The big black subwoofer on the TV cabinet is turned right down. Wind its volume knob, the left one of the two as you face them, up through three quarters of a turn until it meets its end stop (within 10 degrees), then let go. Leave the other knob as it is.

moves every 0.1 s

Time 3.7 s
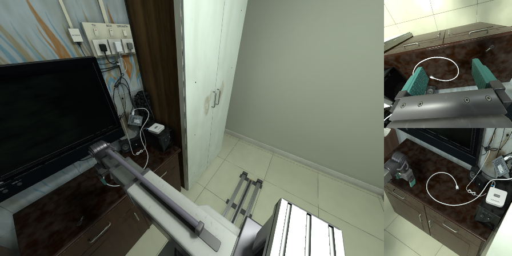C536 R396656356500600500440500420094e417607341

R500500500500500500460
R503500508502498502460
R508500521505494505460
R515498538510489509460
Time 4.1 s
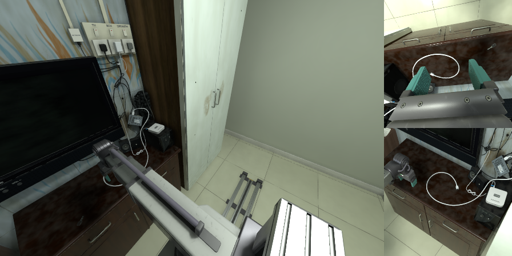C536 R397656359497600503443501418082e419607343

R521496554514484513460
R525493563518482514462
R527489567520481514500
R527486566522482512500
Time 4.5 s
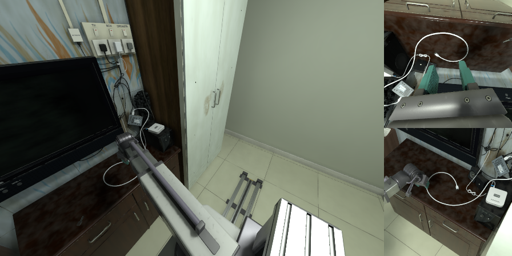C536 R406654382476595520463511408046e435607354

R528483565523483512500
R530480564524483511500
R531477563525484510500
R533474563527485509500
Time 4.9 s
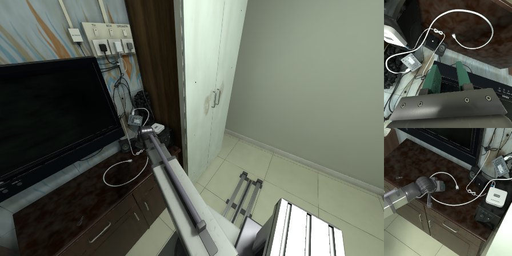C536 R417647407455580539481535408035e452607367

R534472561527486508500
R536469559528487508500
R537467557528489507500
R539465555529490506500
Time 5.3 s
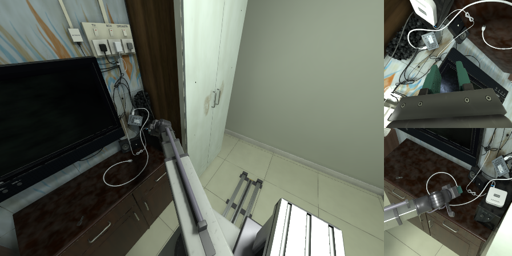C536 R432634434437554556492568427035e469607381

R541463555530491506500
R543462552530493506500
R545461550530495505500
R542464542527496504500
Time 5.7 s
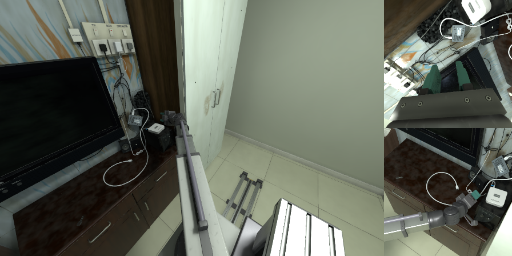C536 R449619454428525565493590458035e486607396

R535470533522497504500
R522480520515499503500
R509490509
hold
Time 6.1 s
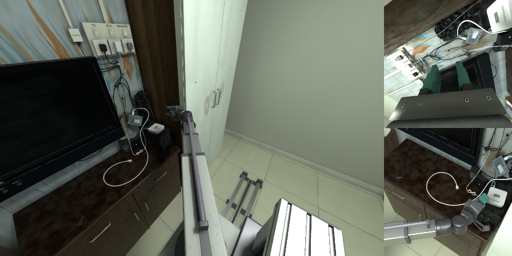C536 R457613461427511567491596474035e495607403

hold
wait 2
R500502500
R500506500e500506500
R500512500e500511500
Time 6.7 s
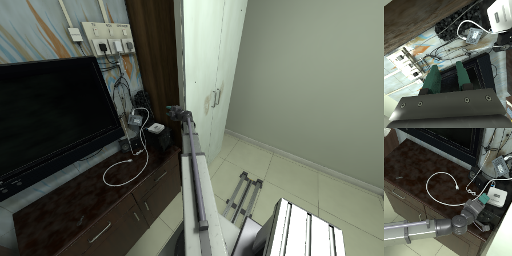C536 R457613461427511567490596474035e495607403

R500516500e500516500
R500520500e500520500
R500524500e500522500
R500528500e500524500
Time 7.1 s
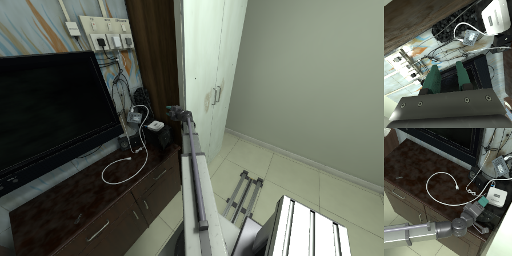C536 R457613461427511567490596474035e495607403

R500531500e500524501
R500530500e500524500
R500529500e500524500
R500527500e500524500
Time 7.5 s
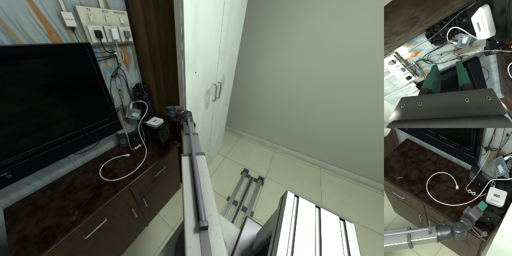C536 R457614461427513567492596472035e495607403

R500528500e500524500
R500528500e500524500
R500528500e500524500
R500528500e500524500
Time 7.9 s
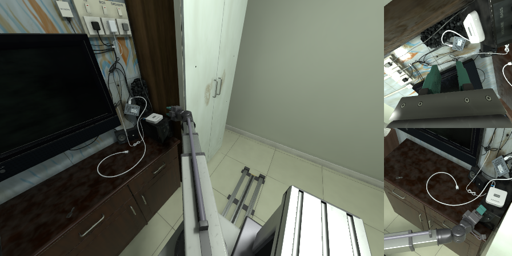C536 R457614461427513567492596472035e495607403

R500528500e500524500
R500528500e500524500
R500527500e500524500
R500527500e500524500
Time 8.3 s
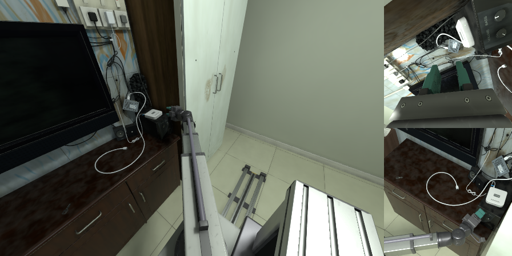C536 R457614461427513567492596472035e495607403

R500528500e500524500
R500527500e500524500
R500527500e500524500
R500527500e500524500
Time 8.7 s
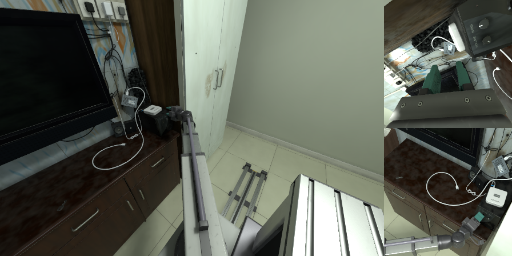C536 R457614461427513567492596473035e495607403

R500528500e500524500
R500528500e500524500
R500527500e500524500
R500527500e500524500
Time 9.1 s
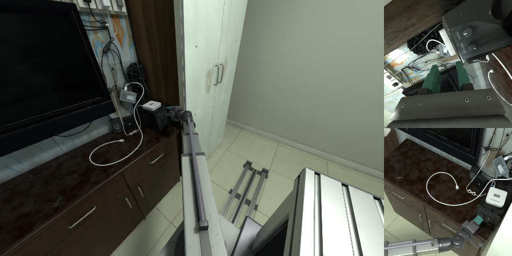C536 R457614461427513567492596472035e495607403

R500527500e500524500
R500527500e500524500
R500525500e500524500
R500522500e500524500
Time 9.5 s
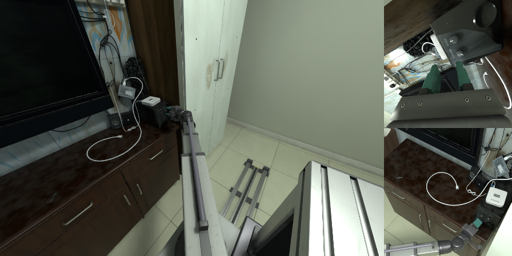C536 R457613461427512567491596473035e495607403

R500517500e500520500
R500512500e500512500
hold
R500502500
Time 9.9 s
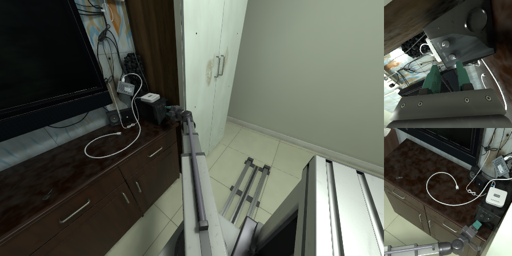C536 R457613461427511567490596474035e495607403

R500500500
hold
hold
R487503506499497499500
R475506513498494497500
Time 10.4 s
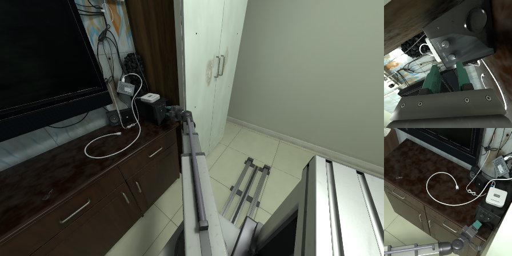C536 R455613461426512566491596473035e494607404

R467508519497492496500
R470508519497492497500
R476506516498495497500
R483505512499498498500
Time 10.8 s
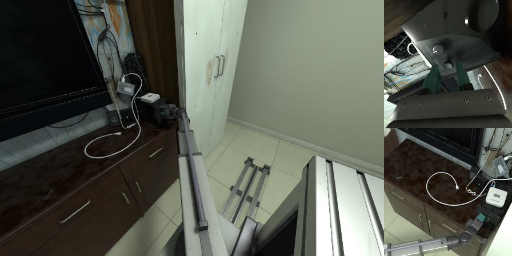C536 R443616468421518558498595469035e486607415

R489503508499500499500
R492502505499500499500
R496502503
hold
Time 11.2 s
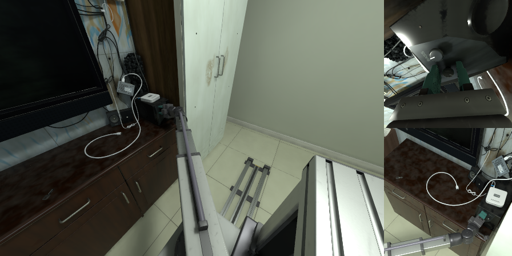C536 R440617471421520558500595468035e483607418

hold
R500500500500500500479
hold
hold
hold
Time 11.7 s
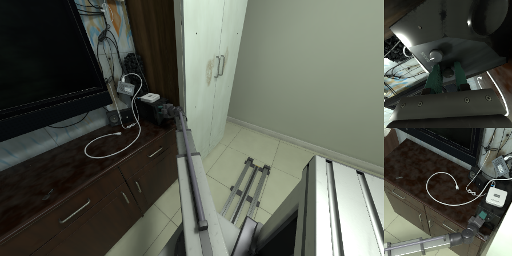C536 R440617471421520558500595468024e483607418

hold
hold
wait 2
R500500500494502505500
R500500500486504511500
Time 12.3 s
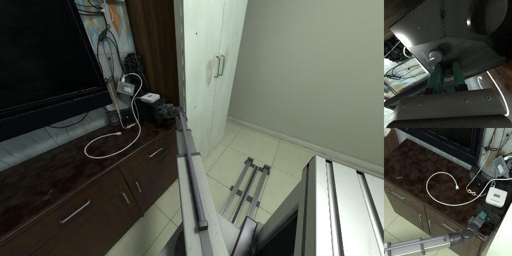C536 R440617471421520558498594466022e483607418

R500500500475506519500
R500500500465509527500
R500500500458510532500
R500500500455511534500
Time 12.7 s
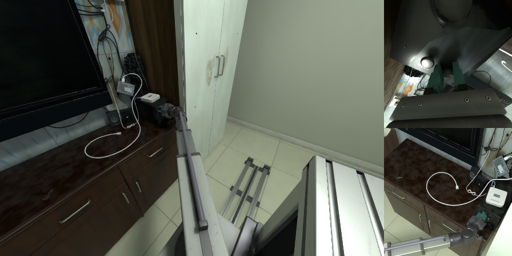C536 R440617471421520558471571436022e483607418

R500500499453511536500
R500500499452511536500
R500500499452511536500
R500500499453510536500
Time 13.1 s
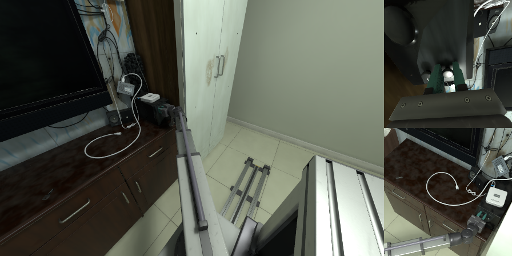C536 R440617471422520559439489422022e482607418

R500500499452510537500
R500500499453510536500
R500500499453511536500
R499500499452511537500
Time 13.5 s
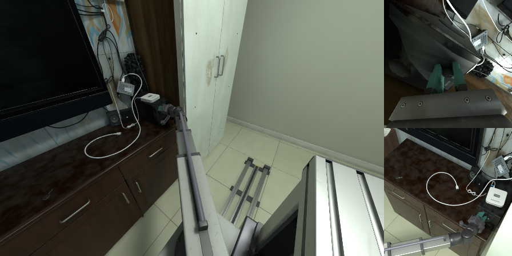C536 R440617471422520559452420463022e482607418

R499500498453511537500
R499500498453511536500
R499500498453511537500
R499499498453511536500
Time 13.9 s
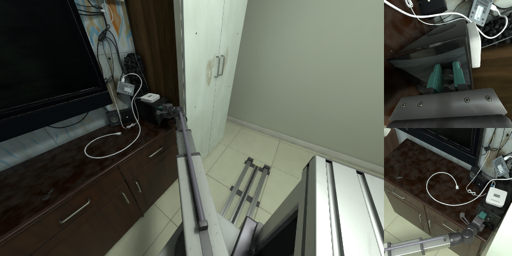C536 R440617471421520559491403521022e483608418

R499499498453511537500
R499499498452511536500
R499499499452511536500
R499499499453511535500
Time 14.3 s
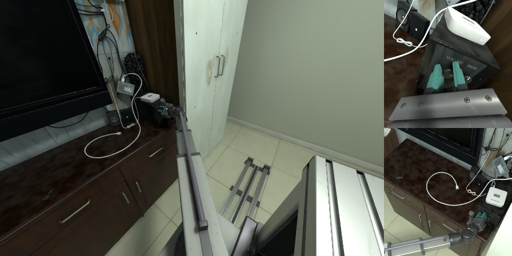C536 R440617471421520558544452576022e483607418

R499499499458510533500
R499499499464508528500
R499498499473506521500
R500498499480504515500
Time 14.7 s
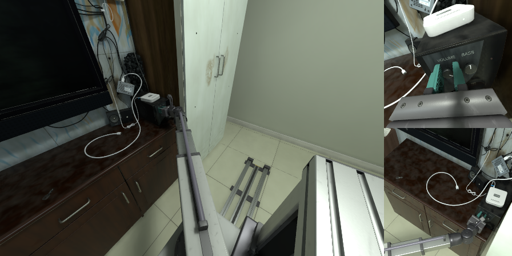C536 R440617471421520559561509579022e483607418

R500498499487502511500
R500499499491501508500
R500499499495501505500
hold
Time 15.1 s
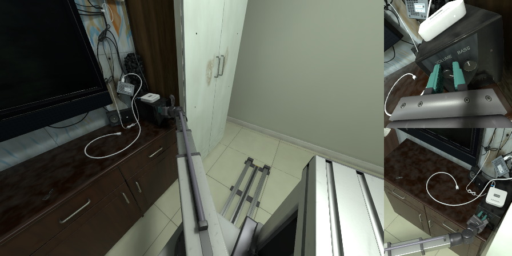C536 R440617471421520558561531573023e483607418

hold
R500499499500500501510
R500499499500500501506
hold
hold
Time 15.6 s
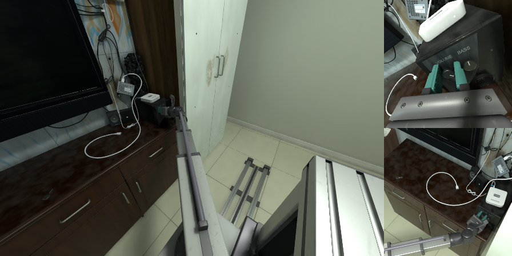C536 R440617471421520558561531573027e483607418

R500500500
hold
R501500500
R503499497
R507498494501500501500
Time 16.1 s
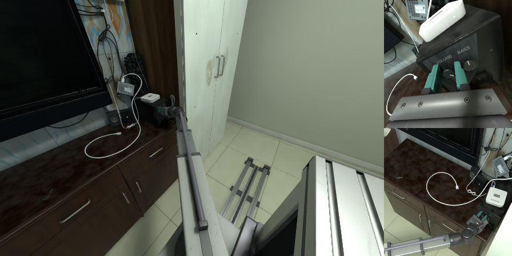C536 R440617471421520558561532573028e483607418

R514496489502500502500
R521494485502500503532
R527492480503500504500
R531491477503500505500
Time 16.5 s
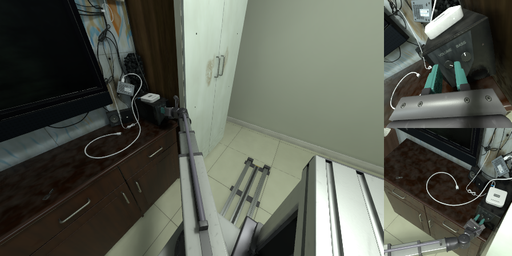C536 R448615465420515558560532573032e490607412

R529492478503500504500
R527493481503500504500
R520494485503500503500
R514496490502500502500
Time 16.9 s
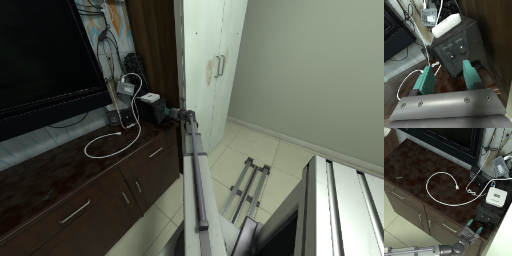C536 R459612457420508559558532575060e500607404

R506498495
R502499499
hold
hold
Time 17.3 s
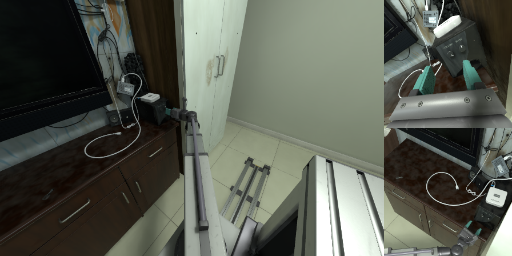C536 R460611456419507559558532575060e501607402

hold
hold
hold
hold
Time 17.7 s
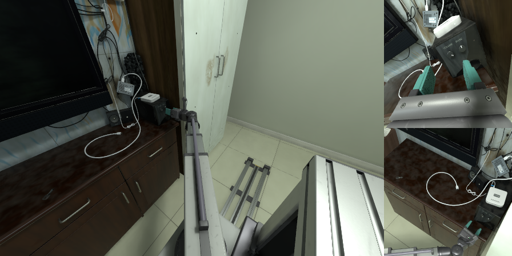C536 R460611456420507559558532575060e501607402

hold
hold
hold
hold
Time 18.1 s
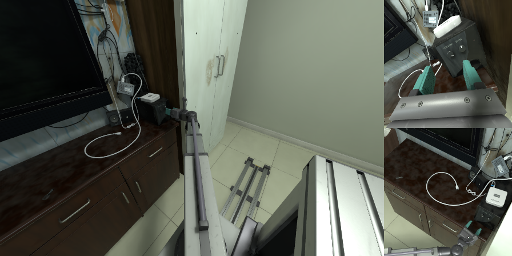C536 R460611456420507559558532575060e501607402

done
